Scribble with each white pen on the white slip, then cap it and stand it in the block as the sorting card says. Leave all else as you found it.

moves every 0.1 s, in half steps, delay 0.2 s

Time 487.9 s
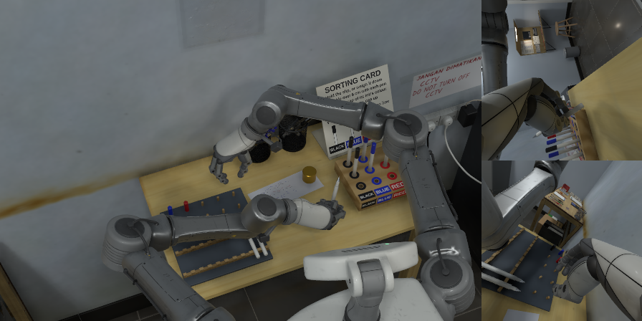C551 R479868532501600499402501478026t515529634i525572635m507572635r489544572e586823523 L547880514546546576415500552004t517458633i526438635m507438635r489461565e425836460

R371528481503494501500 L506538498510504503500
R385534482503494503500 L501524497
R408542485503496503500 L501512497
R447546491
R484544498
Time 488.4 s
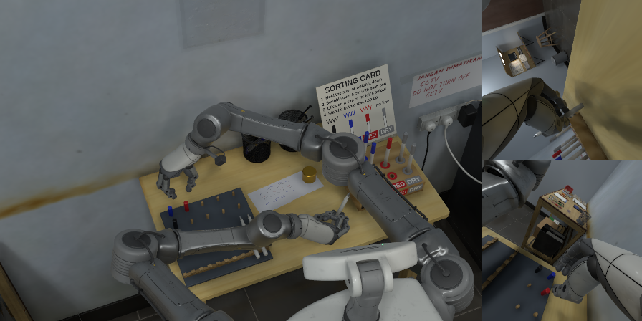C551 R445876527501600498404501472026t515529634i525572635m507572635r489544572e548830510 L551889513552530580421483559004t517458633i526438635m507438635r489461565e427849460

R503528503
R505512502
hold
hold
hold
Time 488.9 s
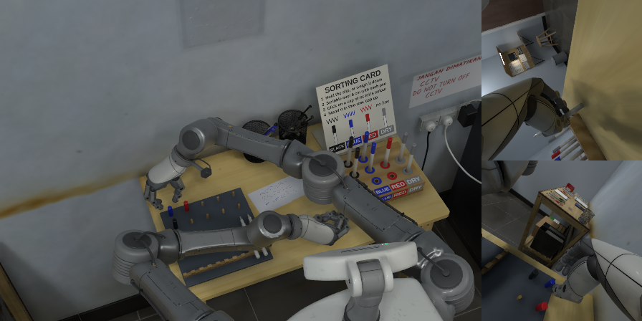C551 R438885526500600499404500471026t515529634i525572635m507572635r489544572e539836504 L551890513552531580421483559004t517458633i526438635m507438635r489461565e428849460

hold
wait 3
R507498497 L504498499
hold
hold
hold
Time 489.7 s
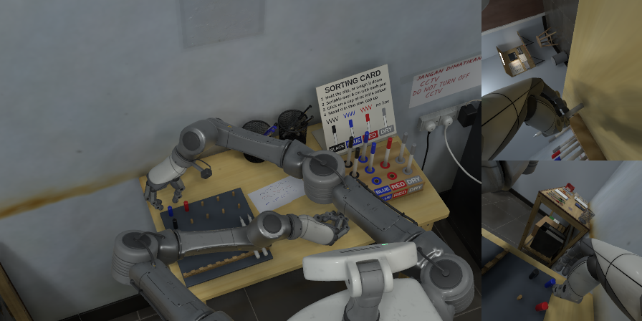C551 R438885526500600500404500471026t515529634i525572635m507572635r489544572e540836504 L551890513552531580421483559004t517458633i526438635m507438635r489461565e428849460

R509510496t500501500i500499500m500499500
R513522495t501504500i500496500m500495500
R512526497i500495500
R506522498t501504500i500495500m500495500
R503518497t500503500i500495500m500495500
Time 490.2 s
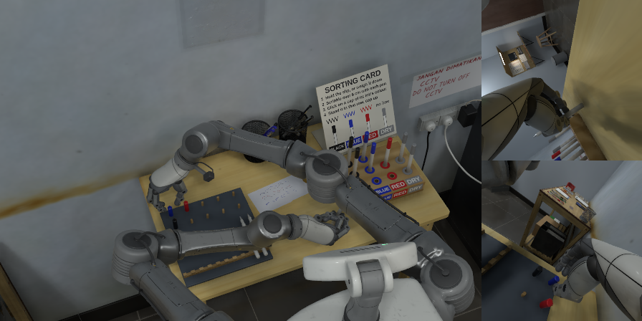C551 R440889526500600500404500471022t515531634i525569635m507569635r489544572e542837506 L551890513552531580421483559004t517458633i526438635m507438635r489461565e428849460

R503510497t500503500i500495500m500495500
R504502499t500503501i500495500m500495500
Rt500503501i500495500m500495500
Rt501504500i500495500m500495500
R504494499t501506500i500500499m500499500
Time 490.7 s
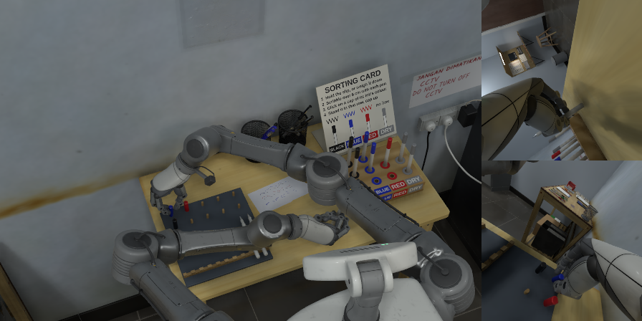C551 R440892526500600500404500471010t516536635i526562636m507562636r489544572e542840506 L551890513552531580421483559004t517458633i526438635m507438635r489461565e428849460

R504478499t501504499i500498499m500498499
R506458498t501510497i499495498m500496497r500500498
R520444501501500502500t501514495i498491497m499492496r500500497
R543440504499500503500t501515495i498491497m499492496r500500497
R578448512497502503500t501514495i498491497r500500497
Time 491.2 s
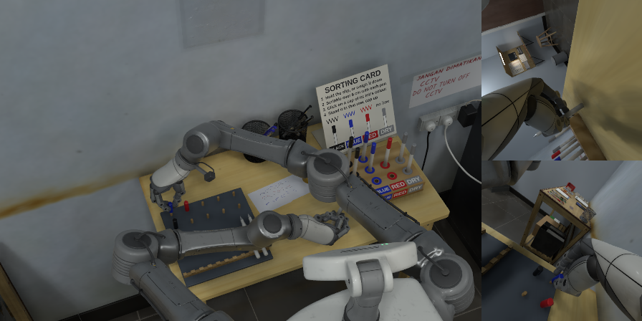C551 R440887526500600500404500471003t517540634i526560635m507559635r489544571e543837506 L551890513552531580421483559004t517458633i526438635m507438635r489461565e428849460

R610458516496502506500t501514495r500500497
R629464519495502509500t501514495r500500497
R633464520492502507500t501514495r500500497 L504500499
R631464520491502506500t500513495r500501497
R630464519493502505500t500513495r500501497
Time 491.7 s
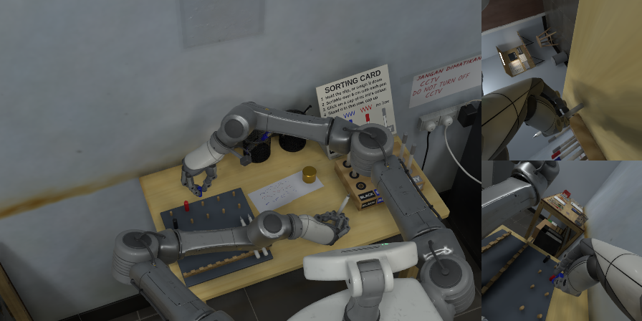C551 R464875530494600498404494473001t517541634i526559635m506558635r489544566e570830520 L551890513552531579421483559004t517458633i526438635m507438635r489461565e428849460

R630464519494502507500t500513495r500501497
R630464519494502507500t500514495r500501497
R631466520491502506500t500514495
R629464519491502506500t500513495i498491496r500501499
R630464519494502507500t500513495
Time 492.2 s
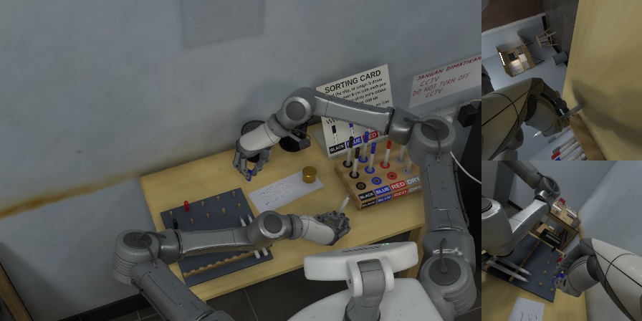C551 R498865535487599494404486476001t517541634i526559635m506558635r489546561e606829524 L551890513552531579421483559004t517458633i526438635m507438635r489461565e428849460

R631466514494502507500t500513496
R630472502492502507500t500514495
R628476487491504510500t500514495m500495498
R626484464491504510500t500514495
R619494443490504513500t500514495
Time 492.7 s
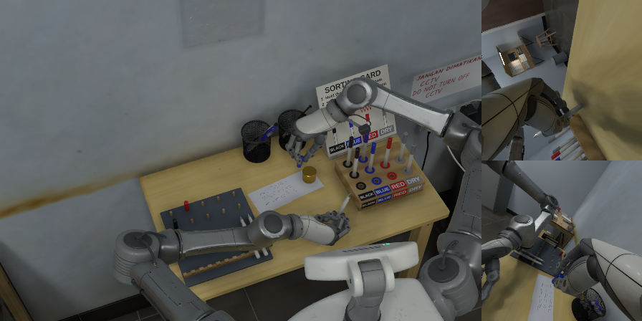C551 R532857538479597490405477480001t517541634i526558635m506557634r489546560e637829516 L551890513552531579421483559004t517458633i526438635m507438635r489461565e428849460

R601504435491502510500t499514495
R583510439492502507500t499514495
R559512453t499514495
R540512465t499514495
R520508479t499514495
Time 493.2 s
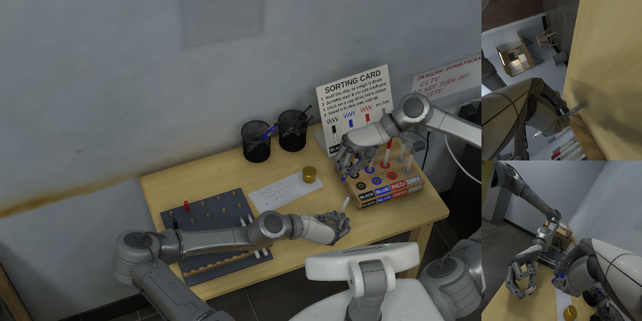C551 R559857524470594485407467485001t517541634i526558635m506558635r489546560e667829496 L551890513552531579421483559004t517458633i526438635m507438635r489461565e428850460

R509504490t499514495
Rt499514495
Rt499514495
Rt499514495
Rt499514495
Rt499514495
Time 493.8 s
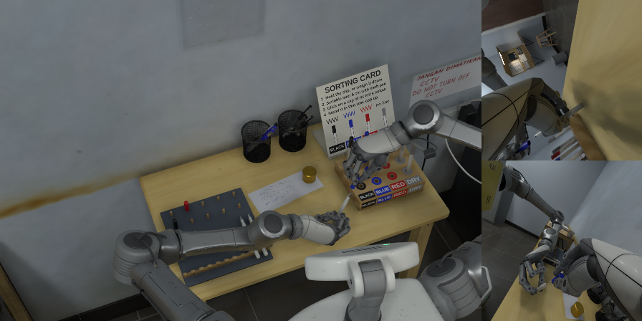C551 R563859521470594484407467485001t517541634i526558635m506558635r489546560e672828490 L551890513552531579421483559004t517458633i526438635m507438635r489461565e428850460

Rt499514495
Rt499514495
Rt499514495
Rt499514495
Rt498514495
R497498497t498514495
R495498498t498514495i497491497
Rt498514495
R499498496t498514496
Rt498514495
Rt498514495
R499498496501500502500t498514495
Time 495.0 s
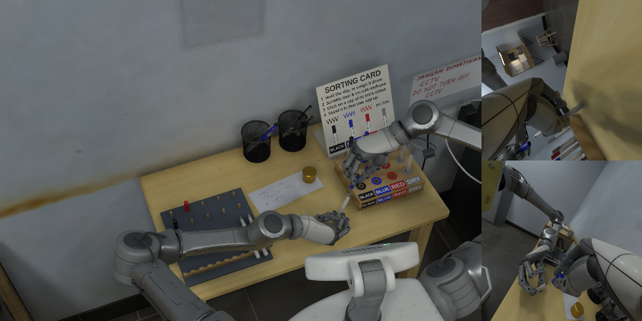C551 R563859521470594484407468485001t517541634i525559635m506557635r489546560e672828490 L551890513552531580421483559004t517458633i526438635m507438635r489461565e428850460

R501502493499500503500t498514495
R503504492497500503500t498513495
R503508490497500503500t498513495
R499512492499500503500t497513495
R493518492t497514495
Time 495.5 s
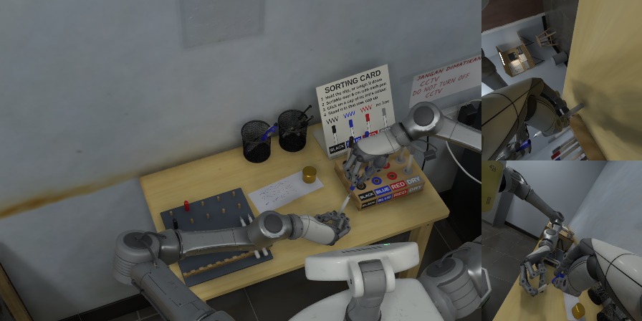C551 R563859520468593483407466485001t517541634i525559636m506558635r489546560e673829489 L551890513552531579421483559004t517458633i526438635m507438635r489461565e428850460

R491522493t497514495
R491524493t497514495
R491524493t497514495
R491522493t497514495
R491516495t497514495
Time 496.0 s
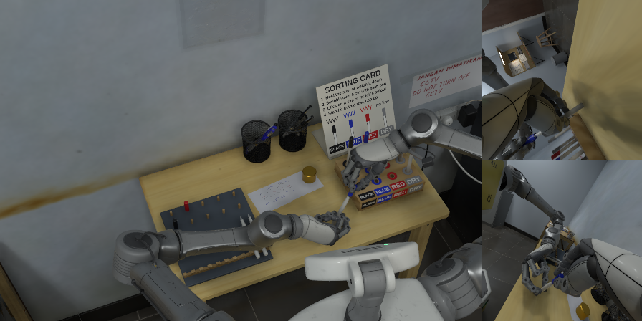C551 R562865519467593483408465485001t517541634i525559635m506557635r489546560e673831489 L551890513552531580421483559004t517458633i526438635m507438635r489461565e428850460

Rt497514495
Rt497514495
Rt497514495
Rt496514495
Rt498509497i499494498m500497499
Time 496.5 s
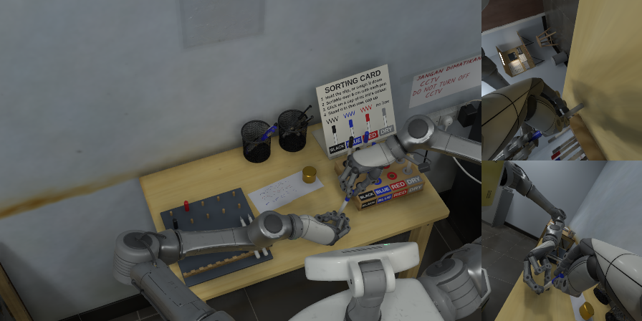C551 R560868518467593483408465485001t517541634i525559635m506557635r489546560e672833490 L551890513552531580421483559004t517458633i526438635m507438635r489461565e428850460

Rt499502500i500499500m500499500
Rt500499500i500501500m500501500
hold
Rt500500499i500501499m500501499
Rt500499500i500501500m500501500
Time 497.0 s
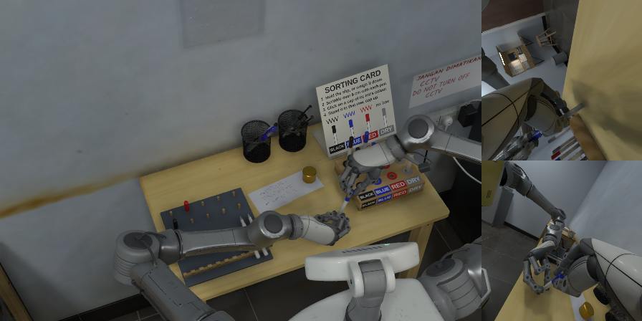C551 R560868518467593483408465485004t517539634i526560636m506558635r489546560e672833490 L551890513552531580421483559004t517458633i526438635m507438635r489461565e428850460

Rt499497500i499504500m500504500
Rt499494500i500508500m500509500r500498504
Rt499495500i500507500m500509500r500497507
Rt500498500i500503500m500505500r500497507
R501496497m500501501r500499506
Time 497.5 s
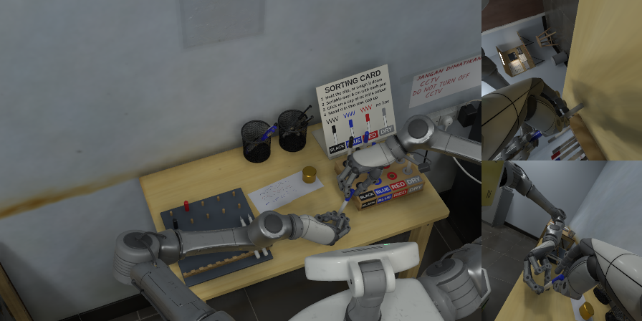C551 R560868518467593483408465485015t516535634i525566635m506565635r489545563e672833490 L551890513552531580421483559004t517458633i526438635m507438635r489461565e428850460

R506486500i500499500r500500504
R509476501502500499500
R512472504504500499500
R513478506r500500501
R516490509
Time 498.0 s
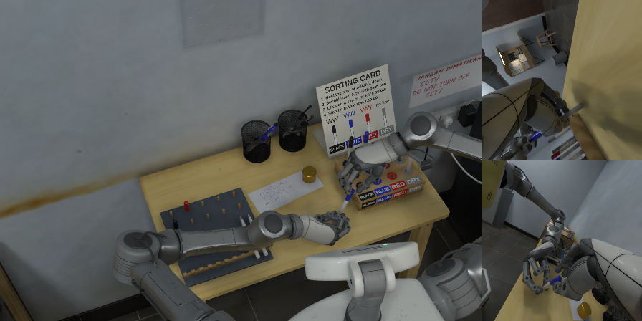C551 R562865519467593484408465485018t516534634i526567635m506568636r489543570e673832489 L551890513552531579421483559004t517458633i526438635m507438635r489461565e428850460

R516504509
R511510506
R503510501
R492514497
R484516493
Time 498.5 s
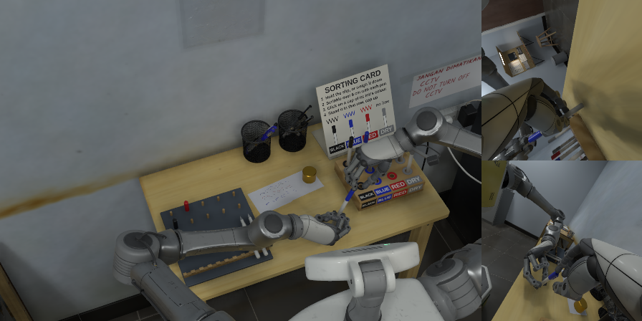C551 R566865521467593484408465485018t516534634i526567635m506568636r489543571e674830487 L551890513552531579421483559004t517458633i526438635m507438635r489461565e428850460

R484520493
R486522493i501506502
R489522494i502510504
Ri502514505
Ri503517506
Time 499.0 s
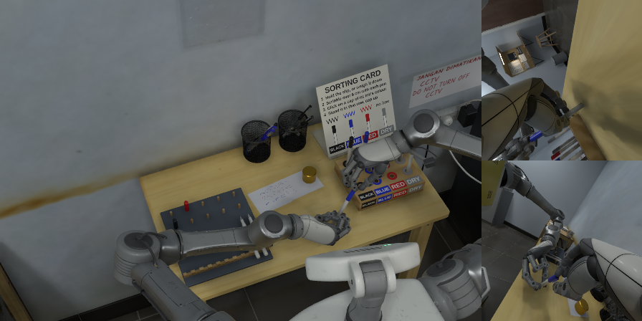C551 R563866521467593484408464485012t516534634i524557631m506568636r489543571e673832489 L552890513552531580421483559004t517458633i526438635m507437635r489461565e428850460

Ri503520507
R498516494i503522507
R507508497i504524507
R513500499i504523506
R508496499i503518504
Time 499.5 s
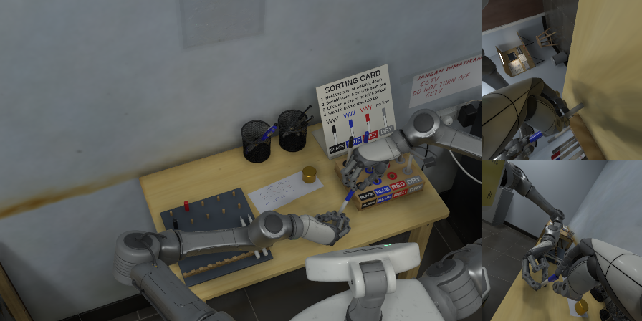C551 R564865521467593484408464485015t516534634i525562633m506568636r489543571e673832489 L551890513552531580421483559004t517459633i526438635m507438635r489461565e428850460

R499492496
R487488488i500499500
R480490482i498487498
R481504484i498486497
R485518489i498490497
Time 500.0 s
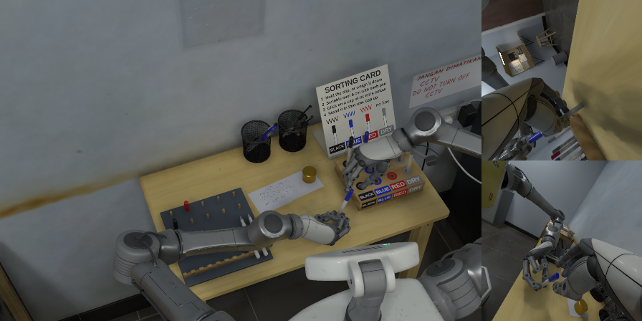C551 R564864520467593484408465485024t516534634i528581638m506568636r489543571e674830488 L551890513552531579421483559004t517459633i526438635m507438635r489461565e428850460

R488526492
R489526494
R493516494i500499500
hold
hold
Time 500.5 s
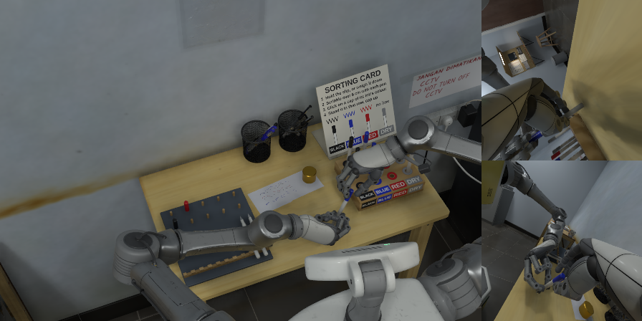C551 R560869518468593484407465485018t516534634i525568635m506568636r489543571e672833490 L551890513552531579421483559004t517459633i526438635m507438635r489461565e428850460

hold
R499498498t500501500i500498500m500497499 Lt504482493i498509496m499508496
Rt501504500i500496500m500495499 Lt501496499i500502499m500502499
Ri500496500m500495500 Lt500501500i500499500m500499500
Rt501504500i500496500m500496500
Rt501503500i500496500m500496500 Li500499500m500499500
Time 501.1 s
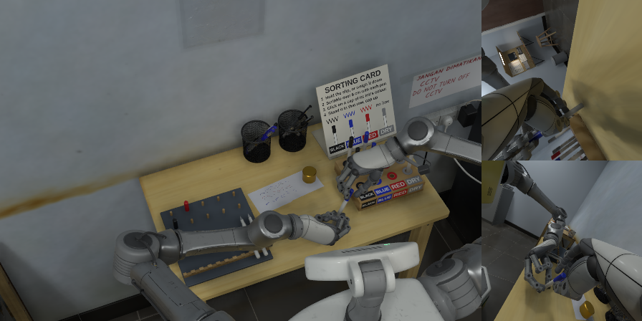C551 R560869518468593484407465485014t516535634i526565635m506565635r489543571e673833490 L551890513552531580421483559005t517459634i526438635m506438635r489461565e428850460

Rt501503500i500495500m500495500 Lt500500499i500499500
Rt500499500i500495500 Lt500503500i500496500m500497500
Ri500495500m500501500 Lt499504500i500496500m500496500
Rt500505499i499499499m500498499 Li500497500
Rt501512497i499497498m500496498r500501498 Lm500499500r500498503
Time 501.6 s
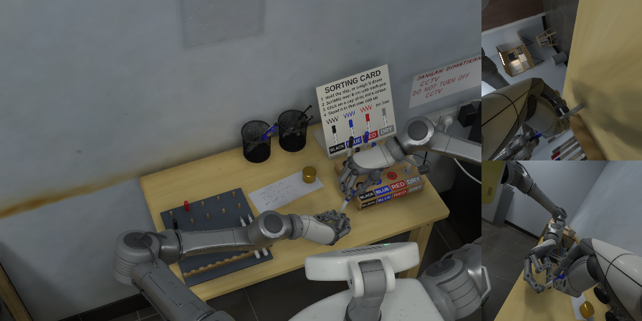C551 R560869518468593484407465485005t516538634i526559636m506560636r489543571e673833490 L551890513552531580421483559010t517462633i526435635m507435635r489461565e428850460

Rt502515496i499497498m500493497r500500497 Lt500502500i499500500r500498504
Rt501510496m500494497r500500497 Lr500498504
Rt501509497i499495498r500500497 Lr500498504
Rt500509497m500493497r500500497 Lm500499500
Rt500509497r500500497 L496494495
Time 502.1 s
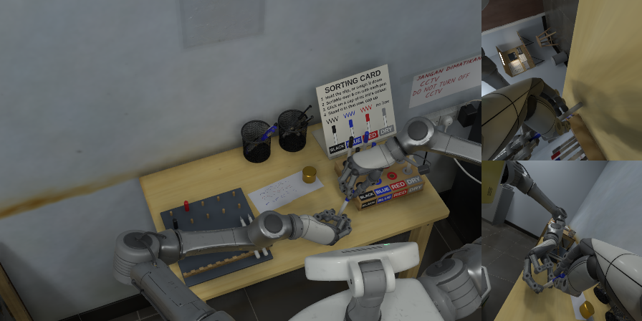C551 R560869518468593484407465485002t517541634i526558635m507560635r489543569e672833490 L551890513552531580421483559017t516466634i526433635m507433635r489459568e428850460

Rt501510497r500501497 L488486481r500499501
R503494501t501510497m499494497r500501497 L475476471496498500500
R510482509 L458466470481490497500
R515464516502504495500t501510497r500501497 L441460476465482495500
R510444515508510482500 L425456485451472492500
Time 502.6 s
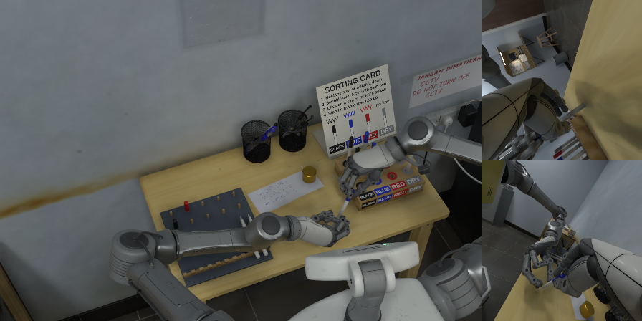C551 R561869518468593484408465485002t517540634i526557635m507559635r489544564e673833490 L549888510552532580420484558018t516466634i526433635m507432635r489457571e425846458

R504430509513516467500t501510497r500501498 L417458492440466490500
R500422511516522455500t501511497m500493497r500501499 L413466494435464488500
R510428526518522454500t501512496i498495498 L411478493435464488500
R546452555512514471500t501514495i498494498m500492496 L412490490435464489500
R574480576504506490500t501514495 L411502488435464489500
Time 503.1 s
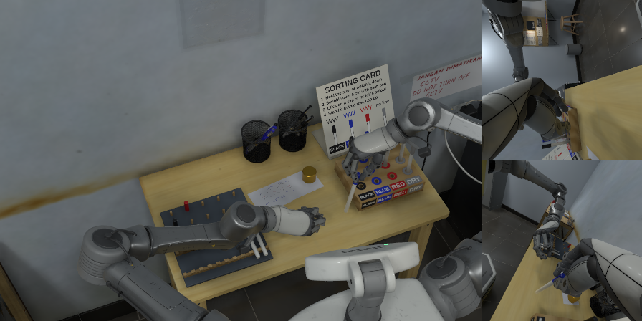C551 R564855523487599494401487493002t517540634i526557635m507559635r489546561e670820491 L529879506536563568408514536018t516466634i526433635m507432635r489457572e413826447

R580498580t501514496m499491496 L413512488435464489500
R560508569t501513495 L412520486438466490500
R532518543t501513495 L415524487441468492500
R512524519t501513495 L426526489449474492500
R503518507t500512496 L454530493468484496500
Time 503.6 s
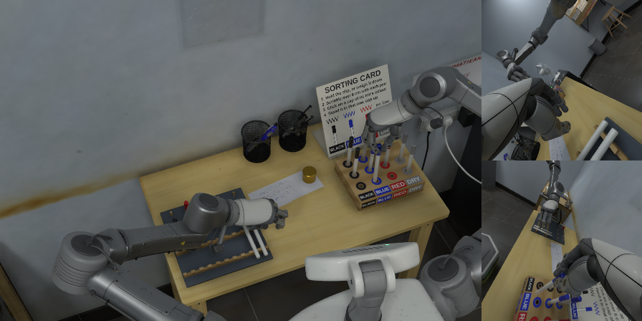C551 R580850541499600499400499500001t517541634i526557635m506559635r489546560e669816491 L505881502528591532406533490018t516466634i526433635m507432635r489457572e407811433

R501508502502500499500t500508498i499496499m500494497 L478532494485492500500
Rt500508498 L492522497494496500500
Rt500509497 L497508497
Rt500510497 L499502498
Rt500510497 L499500498
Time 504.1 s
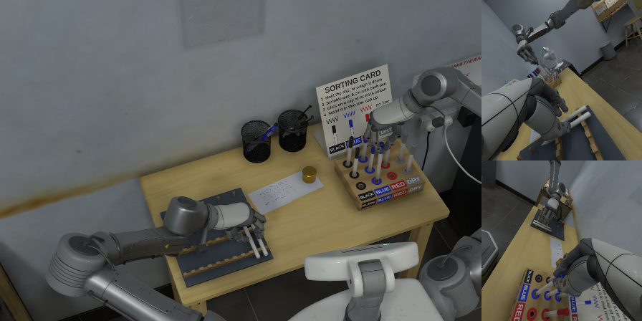C551 R581854544500600500400500500002t517540634i526557635m506559635r489546560e669818491 L494889499529595511410531469018t516466634i526433635m507432635r489457572e406808431

Rt500509497
Rt500509497
Rt500509497
Rt500509497
Rt500509497
Rt500509497
Rt500509497 L497498497
Rt500509497i499497498
Rt499509497
Rt499509497
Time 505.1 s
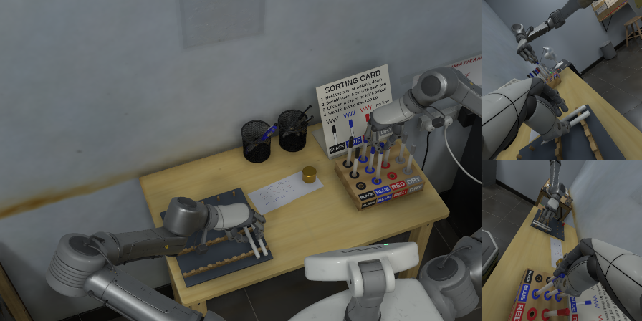C551 R582854544500600500400500500002t517540634i526557635m507559635r489546560e669818491 L494889499529595511410531469018t516466634i526433635m507432635r489457572e406808431

Rt499509497 L499500498
Rt499509497 Lt500501500i500499500
Rt499509497 L499508496
R499498496t499509497 L499520496498498501500t500493498i499503499m500504498r500500499
R497502497t499509497 L499526498t500500501i500501500m500502500r501500500
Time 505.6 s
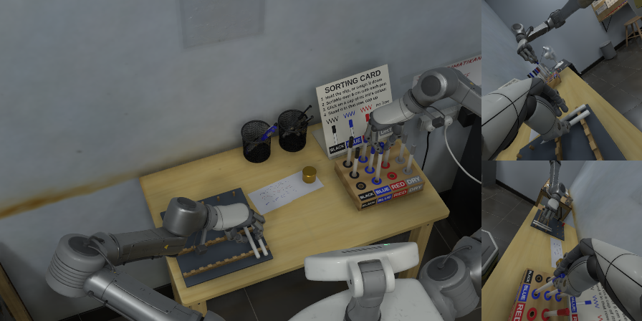C551 R581854544500600500400500500002t517540634i526558635m507559635r489546560e669818491 L494889499529595511410531469018t516466634i526433635m507432635r489457572e406808431

R497506497t499509497 L499522498t500499500i500499500m500501500
R499506496t499509497 L499518498t500490497i500504499m500505498r500500498
R501506497t499509497 L499514496t500500501i500500501m500501501r499500500
R501504497t499509497 L499508498t500498500i500500501m500501500
R499506498t499509497i499497499 L499506498t500491497i499504499m500505498r500500498
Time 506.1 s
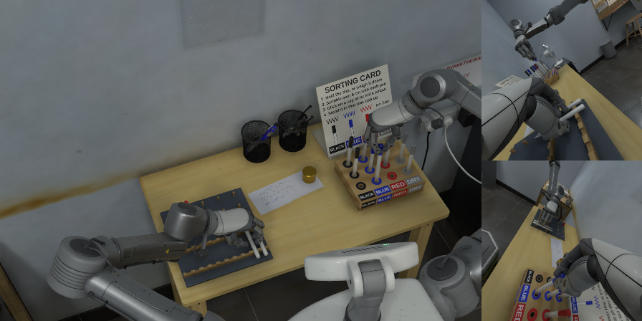C551 R581855544500600500400500499002t517540634i526558635m507559635r489546560e669818491 L493895499529595510410530467013t516463633i525433635m507435634r490457571e406812432

R497506499t499509497m500493496 L499506498t501482492i499508496m499509495
R499508498t499509497 Lt500488495i499506497m499507497r500500497
R499506498t499509497 Lt500490497i499505499r500500497
Rt499511497i499496499 Lt500489497i499506499m500508498r500500497
Rt499512496i499495499m499492497 Lt500488496i499507498r500500497
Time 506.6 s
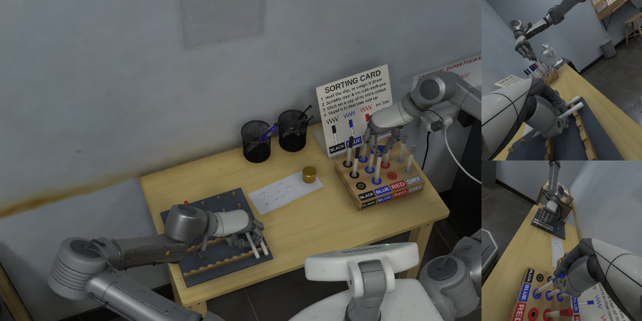C551 R581857544500600500400500500002t517540634i525558635m507559635r489546560e669819491 L493896499529595510410531468005t517458632i525436634m506436634r489457568e406814432

Rt499514495i499495498m499492496 Lt500490497i500505498m500507498r500499497
Rt499514495 L501504497t499495498i500502499m500504498r500499497
R501502497t499514495m500491496 Lt499499500i500501500m500503499r500499497
R501494497t499513496 Lt498501500i500499500m500502499r500499498
R499486498t499513496 Lt498502501m500501500r500499499
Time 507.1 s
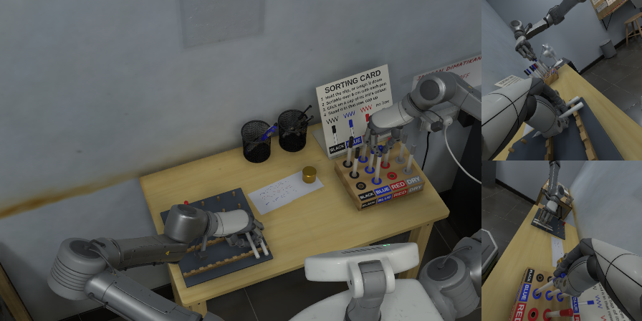C551 R581857544500600500400500500001t517541634i526557635m506559635r489546560e669819491 L493896499529595510410531468006t517458632i525436634m507436634r489456563e406814432

R499484498t498511497i499496499m499492496 Lt498502501r500499501
R499484496t498509497i499497499m499493496 Lt498500500i500501500m500502500
Rt498509497 Lt499498499i500502499m500503499r500499500
R499494498t498509497 Lt499498499
Rt498509497 Lt499499500i500502500r500500498
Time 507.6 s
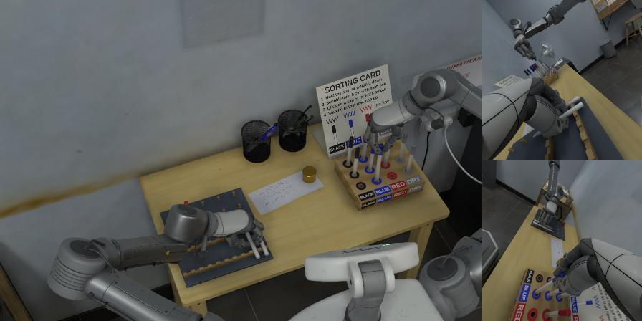C551 R581855544500600500400500500001t517541634i526558635m506559635r489546560e669818491 L493896499529595510410531468007t517458633i525435635m507436634r489454562e406814432

Rt498509497 Lt499496499i500503500m499504499
Rt498509497 L499504498t499492498i499504499m499506498r500500499
Rt498509497 Lt499493498m500505498
Rt498509497 Lt499495499i499503499m500505499
Rt498509497 Lt498498499i500501499m500504499
Rt498509497i499498499 Lt498501500i501500500m500502499
R503498501t498509497 Lt498502501m500502500r500500501
R508498503t498509497 Lt498501501m500502500r500501502
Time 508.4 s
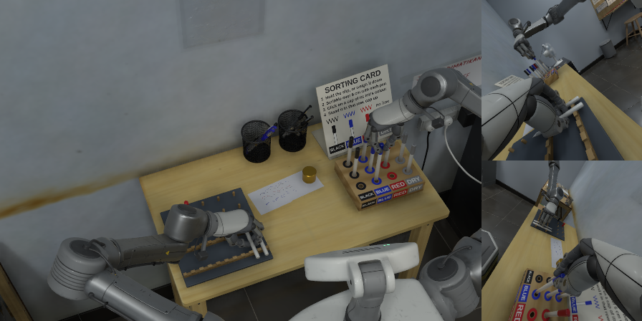C551 R581854544500600500400500500002t517541634i526558635m506559635r489546560e669818491 L493896499529595510410531468006t517458633i525435635m507436635r489454560e406814432

R505502502t498509497i500497499 Lt498498499i499502499m500504499
R502504499t498509497 Lt498499500i499501500m500503499
R499504498t497509497 Lt498501500m500502499
R499502498t497509497 Lt498501500
R499502498t497509497 Lt498502501r500500501
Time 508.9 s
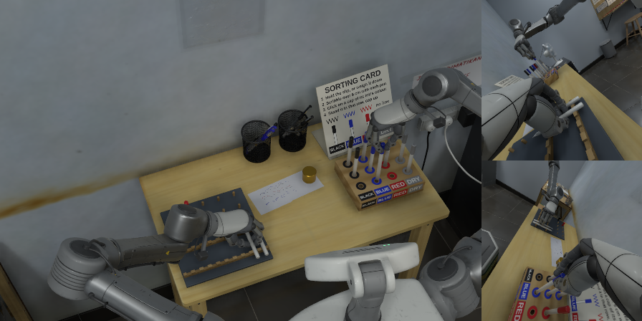C551 R582855544500600500400500500002t517541634i526558635m506559635r489546560e669818491 L493896499529595510410531468007t517459632i525435634m507436635r489455562e406814432

Rt497509497 Lt498502501i500499500
R499502496t497509497 Lt498501501i500501500r500500501
R499502498t497509497 Lt498501501
R499504498t497509497 Lt498503501i501500500r500500501
R499506498t497509497 Lt498504501i500499500m500502500
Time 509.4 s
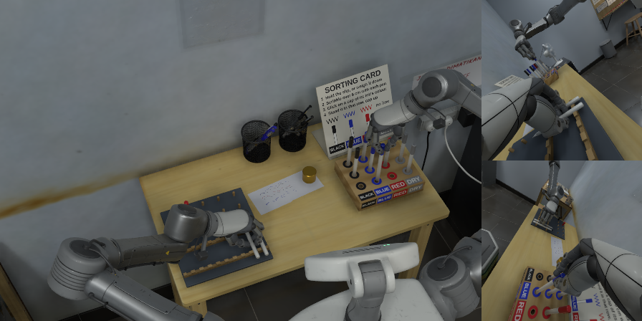C551 R582856544500600500400500499001t517541634i526558635m506559635r489546560e669818491 L493896499529595510410531468007t517458633i525435635m507436634r489455563e406814432

R499506498t497509497 Lt498504501m500501500r500501502
R499506498t497509497 Lt498505501r500501503
Rt497509497 Lt498505501i500499500
Rt497509497 Lt498505501r500500502
Rt497509497 Lt498505501r500500502
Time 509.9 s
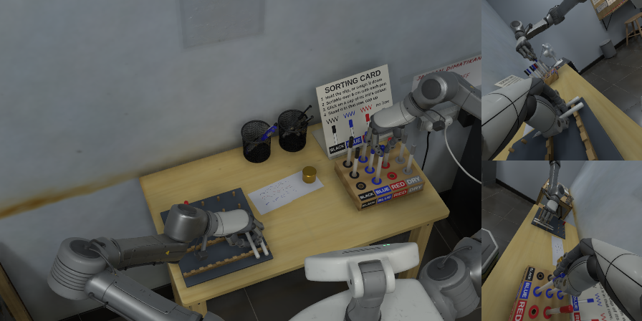C551 R582858544500600500400500500001t517541634i526558635m506559635r489546560e670819491 L493896499529595510410531468007t517459633i525434635m507436635r489456566e406814432

Rt497509497 Lt498502501m500501500
Rt497509497 Lt499498500i500502500m499504499r500500499
R499504498t497509497 Lt500489496i499506498m499508497r500500498
R497510497t497509497 Lt501479491i498512496m499513494r500500497
R497512497t497509497 Lt502476489i498512495m499515493r500500497
R497512497501500497500t497509497 Lt501477490i498512496r500499497
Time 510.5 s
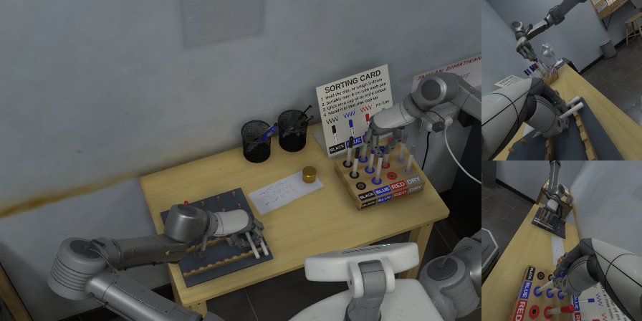C551 R582859544500600500400500500001t517541634i526558635m506559635r489546560e670819491 L493896499529595510410531468006t517458633i525436635m507436635r489456567e406814432

R499512498t497509497 Lt501477490r500499497
R499512498t497509496 Lt501477490r500499497
R499510498t497509496 Lt501477490
R499510498t497509497 Lt501477489r500499498
R499512498t497509497m500494497 Lt501477489
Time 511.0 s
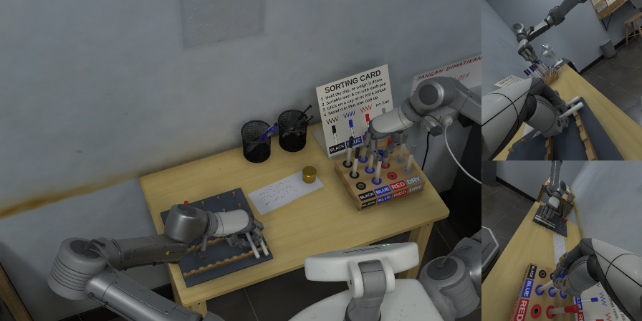C551 R582862544501600500400501500001t517541634i526558635m506559635r489546560e670820491 L493896499529595510410531468004t517457632i525436635m506437634r489455562e406814432

R499512498t497509497 L499500498t501477490
Rt497510497 L502482499t501478490
Rt497510497 L507462501497498499500t501478490
Rt497510497 L530448516487494494500t501477490
Rt497509497 L557448533477488490500t501477489
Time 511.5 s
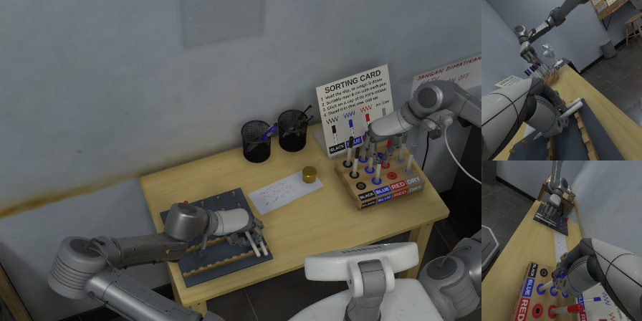C551 R582865544501600500400501500002t517541634i526558635m507559635r489546560e670821491 L494894500529595510411531467004t517457632i525436635m506437634r489454560e406813432

Rt497509497 L579452552467484487500t500477489
Rt497509497 L593454564461480483500t500477489
Rt497509497 L597456569460480482500t500477489
Rt497509497 L596460571460478482500t500477490
Rt496509497 L592464573460478482500t500477490
